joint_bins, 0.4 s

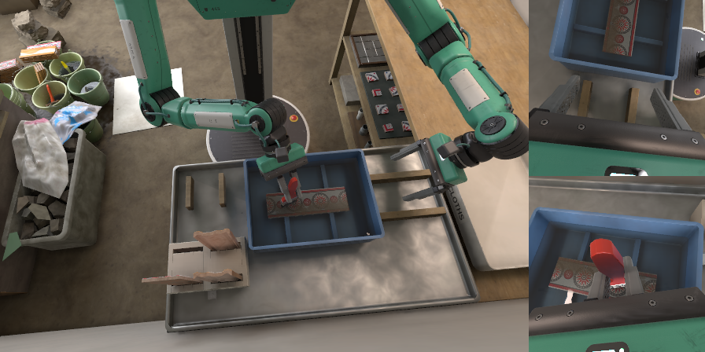R joints 30 5 -54 103 0 -79 39, 587 84 908, 67 26 -69, 35 -94 0, 19. L joints 26 44 -12 92 82 -99 110, 572 357 936, 1 -57 -82, -100 -1 0, 100. Torso joints 697. Base. Camera 815 12 1570, -40 0 -92, 7 100 -3

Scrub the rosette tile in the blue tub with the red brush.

138 84 118 81 109 133 138 0 128 128 128 128 128 128 129 231 128 128 128 128
